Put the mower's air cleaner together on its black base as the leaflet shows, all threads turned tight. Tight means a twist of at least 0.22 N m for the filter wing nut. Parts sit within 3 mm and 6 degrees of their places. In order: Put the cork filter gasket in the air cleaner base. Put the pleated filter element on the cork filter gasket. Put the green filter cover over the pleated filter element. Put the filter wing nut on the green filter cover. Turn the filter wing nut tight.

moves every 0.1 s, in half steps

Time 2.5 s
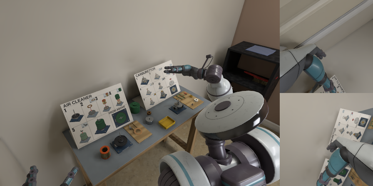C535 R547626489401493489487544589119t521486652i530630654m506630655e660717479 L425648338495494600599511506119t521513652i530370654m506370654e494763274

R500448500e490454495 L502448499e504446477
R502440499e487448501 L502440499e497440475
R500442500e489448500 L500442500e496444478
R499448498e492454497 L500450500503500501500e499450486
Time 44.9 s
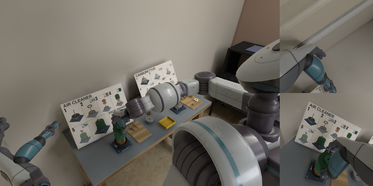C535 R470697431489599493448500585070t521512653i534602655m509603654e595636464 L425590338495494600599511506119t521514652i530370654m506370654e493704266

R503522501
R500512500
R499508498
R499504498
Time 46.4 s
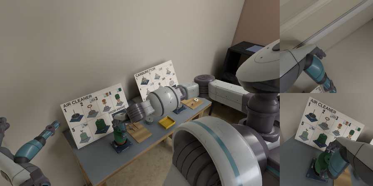C535 R470703431488599493447500585070t521512653i534602655m510603654e595640463 L425590338495494600599511506119t521513652i530370654m506370654e493704266

R500512500
R500512500
R500512500
R500514500
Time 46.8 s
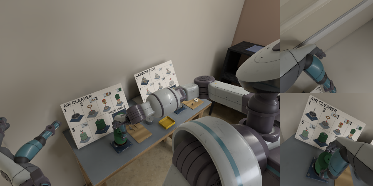C535 R470705431488599493447500585070t521512653i534602655m510603654e595641462 L425590338495494600599511506119t521513652i530370654m506370654e493704266

R500512500
R500512500e497500499
R500512500
R500512500t502512500i499494500
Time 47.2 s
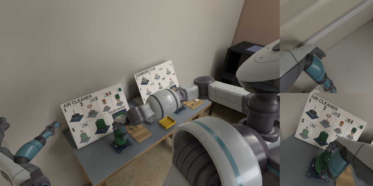C535 R470708431489599493447500585070t521512653i534602655m510603654e595642462 L425590338495494600599511506119t521513652i530370654m506370654e493704266

R500512500
R500510500
R500510500
R500500500
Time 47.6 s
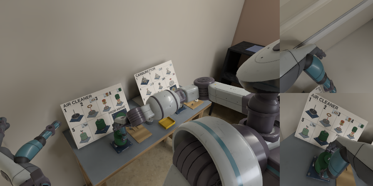C535 R470709431488599493447500585070t522512653i534602655m510603654e595643462 L425590338495494600599511506119t521513652i530370654m506370654e493704266

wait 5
Rt500509500i499495500m500496500
Rt500503500i500498500m500499500
Rt500499500i500501500m500501500
hold
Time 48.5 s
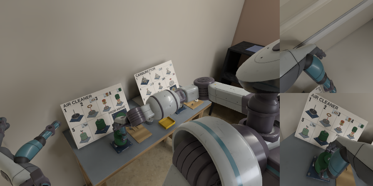C535 R470709431488599493447500585073t522510653i534603655m510604654e595643462 L425590338495494600599511506119t521513652i530370654m506370654e493704266

Rt500499500i500501500m500501500
Ri500501500m500501500
Rt500497500i500503500m500503500
Rt500494500i500506500m500505500
Rt500496500
hold
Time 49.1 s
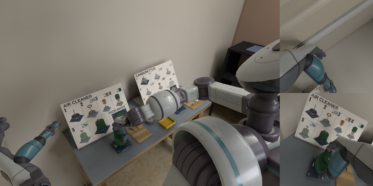C535 R470709431488599493447500585084t522505653i534609655m510609654e595643462 L425590338495494600599511506119t521513652i530370654m506370654e493704266

R500498500t499499500i500502500m499502500
R503488501t499496500i500505500m499505501
R506478504499502503500t499493500i500508500m500508501
R511472506495506509500t500490500i500510500m500510500
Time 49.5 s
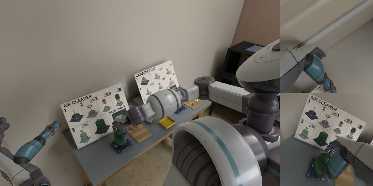C535 R470706431487599492448500586095t521500653i534616655m509616655e596643462 L425590338495494600599511506119t521513652i530370654m506370654e493704266

R518472508491508516500t500491500i500509500m500509500
R525472509487512527500e562522516
R530470510485514532500m500503500
R534472510483516533500
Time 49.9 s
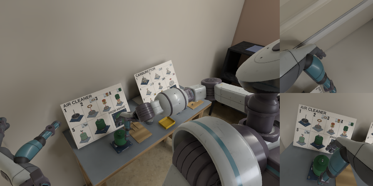C535 R474701433471595486455499589110t521493653i534623655m509623655e607646465 L425590338495494600599511506119t521513652i530370654m506370654e493704266

R534472510485514532500
R532476511486514531500e576540502
R527478509488512529500e568534499
R522480506489510521500
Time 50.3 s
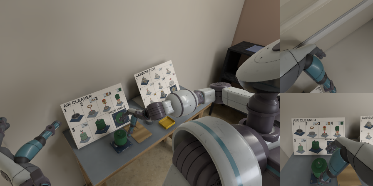C535 R480694435449584481465499594110t521493653i534623655m509623655e622654466 L425590338495494600599511506119t521513652i530370654m506370654e493704266

R515484505494506513500
R507492502498502505500
hold
hold
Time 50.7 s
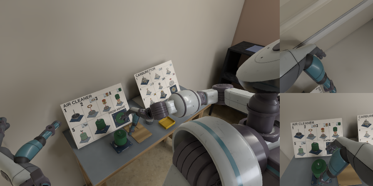C535 R481692435445581480466500594110t521493653i534623655m509623655e627656466 L425590338495494600599511506119t521513652i530370654m506370654e493704266

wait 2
Ri499500500m500499500
Rt500499500i496502500m499483498
Rt500496499i492504499m498449480
Rt500495499i492505498m499437452
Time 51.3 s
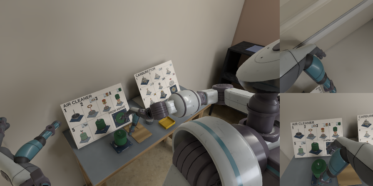C535 R481692435445581480466500594102t521491653i530626655m508601651e626656466 L425590338495494600599511506119t521513652i530370654m506370654e493704266

Rt500495499i492504498m500454445
Rm501481465
hold
Rm501499493
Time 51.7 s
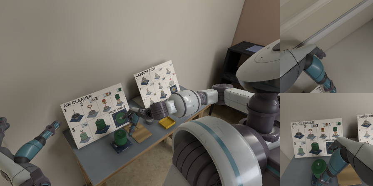C535 R481692435445581480466500594086t521487652i522630653m508555599e626656466 L425590338495494600599511506119t521513652i530370654m506370654e493704266

hold
R501496502500502500500t500507501i499496501
R504486505500504500500t500511501i499493502
R510480509500510500500t500513501i499491502
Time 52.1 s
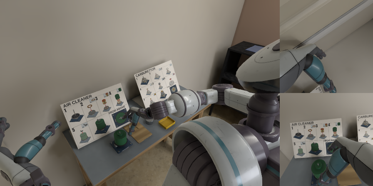C535 R482691435445581481467500595077t521493653i521626654m509555593e626656466 L425590338495494600599511506119t521513652i530370654m506370654e493704266

R517482517499520498500t500512500i500490501
R522494524499530496500t500511500i500489500e492504497
R524504529499536496500t500511500i500490500e487510494
R522516530499538496500t500509498i500490500e483518489
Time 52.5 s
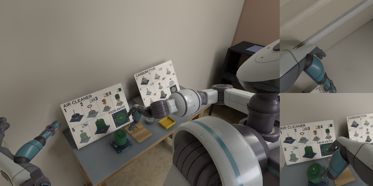C535 R486689440443582490485501599056t521507653i521613655m509555593e625657465 L425590338495494600599511506119t521514652i530370654m506370654e493704266

R521526526499538496500t501510491i500490497e477526485
R517530526500540496500t502511484i500490492e470526484
R514534525500540496500t503510482i502491487e466530479
R508538520500540496500i503491484e460532475
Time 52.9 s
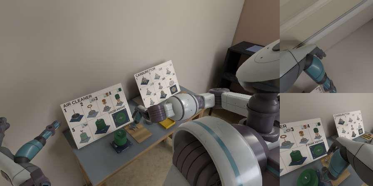C535 R490695446445583505512502599035t524522638i522598647m509555593e621663462 L425590338495494600599511506119t521514652i530370654m506370654e493704266

R505540519500540496500t501506495i503491488e457532474
R504544516500540496500t500508499i502491494e454532471
R501544514500540496500t499510500i501490499e453534469
R498544512499540496500i501490500e452532465
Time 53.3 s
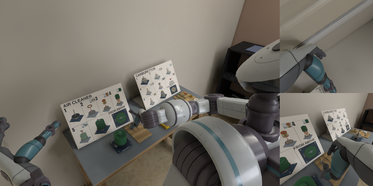C535 R491703450450584519538502592020t524530634i525587636m509555593e613669456 L425590338495494600599511506119t521513652i530370654m506370654e493704266

R498546512499540496500t500504500i501495500
R498544512500540496500t501504500i501495500
R494544507500538496500t500506500i500496500e443494481
R491542506500536496500t500497499i500497499m500499499e434438513
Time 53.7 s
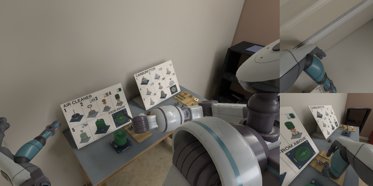C535 R491711453457586529559502580011t524536634i526580636m509555593e603674449 L425590338495494600599511506119t521513652i530370654m506370654e493704266

R492536507500532496500t500497500i500498500e432416523
R497536508499528496500t500500499i500499500e446442510
R498534505497518497500t500503500e468480495
R498522505497510499500t500505500m500500501e484500491
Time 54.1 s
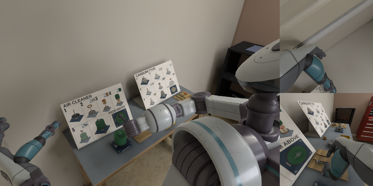C535 R490720454467586538576500565009t524536633i526577636m509554592e592663452 L425590338495494600599511506119t521513652i530370654m506370654e493704266

R499512503t500501500i500498499m500501500
Rt500502499i500496498m500500498
Rt500501500i500500499m499500500
Rt500501500i500499500
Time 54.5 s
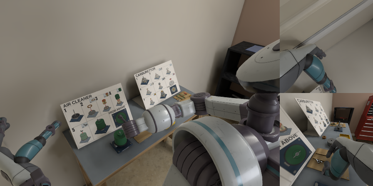C535 R490721455467586538577501564005t524539633i527575634m508554592e591663451 L425590338495494600599511506119t521513652i530370654m506370654e493704266

Ri500502501m500500502
R496502506
R490506513e496514491
R480514525e495526483
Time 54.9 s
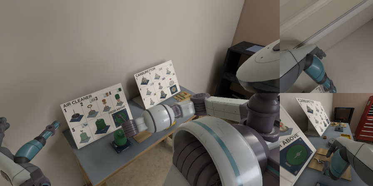C535 R488722457468587538577501564005t524539633i527576635m509554593e591664450 L425590338495494600599511506119t521513652i530370654m506370654e493704266

R474522532501498497500e492532475
R480524525e493530477
R490522513e499528481
R499522503
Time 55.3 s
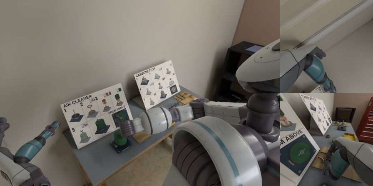C535 R485727461469587538576499565006t524539633i527576635m509554593e590670446 L425590338495494600599511506119t521513652i530370654m506370654e493704266

R499514503
R500508500
hold
hold
Rt500501500i500499500
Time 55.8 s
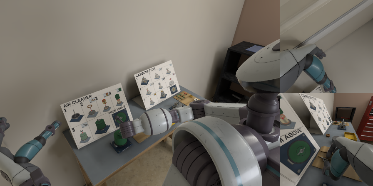C535 R485728461468587538576499565005t524539633i527576635m509554593e590671445 L425590338495494600599511506119t521513652i530370654m506370654e493704266

Rt500505500i500496500
Ri500495500
Ri500495500
Rt500503500i501495500
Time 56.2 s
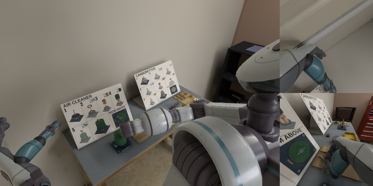C535 R485728461468587538576499565000t524544633i527571635m509554593e590671445 L425590338495494600599511506119t521513652i530370654m506370654e493704266

Ri501495500
Rt500503500i501495500
Rt500503500i500496500
Rt499500500i499500500
